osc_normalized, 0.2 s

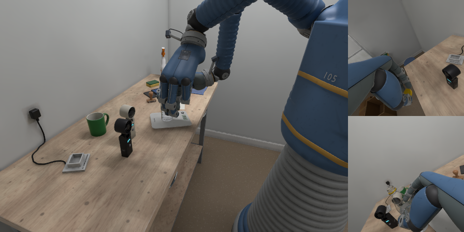R 729 -226 1099, 64 63 -44, 71 -71 1, 51, tips 27 35 197, 37 111 199, 7 112 199, -22 109 193. L 721 -7 1161, 1 -1 -100, -49 -87 1, 20, tips 26 -50 199, 42 -96 200, 11 -96 200, -19 -69 90. Camera 798 616 1486, -11 -86 -50, -99 12 1

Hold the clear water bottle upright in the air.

[-0.168, 0.229, 0.043, 0.000, 0.000, 0.000, 0.54, 0.000, 0.000, 0.000, 0.000, 0.000, 0.000, 0.000, 0.000, 0.000, 0.000, 0.000, 0.000, -0.079, 0.060, 0.176, 0.009, 0.001, 0.156, 0.93, 0.000, 0.000, 0.000, 0.000, 0.000, 0.000, 0.000, 0.000, 0.000, 0.000, 0.000, 0.000]
